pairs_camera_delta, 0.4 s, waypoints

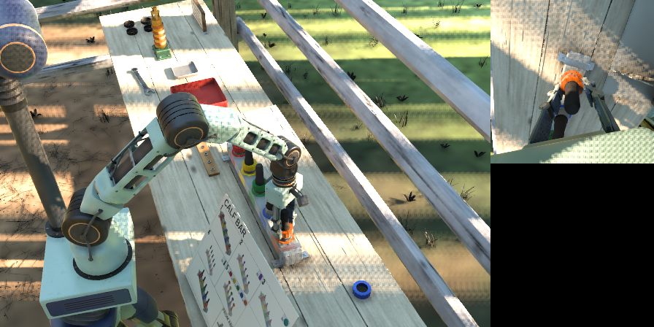R 112 180 1563, 5 75 66, -64 53 -56, 47. Base. Camera 1268, -5 -75 -65

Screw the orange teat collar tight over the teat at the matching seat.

position x=+0 y=+1 z=-1 rotation rx=+2.0 ry=+41.5 rz=+36.3 grip=-5 | base forward=+0 left=+0 turn_left=+0.0
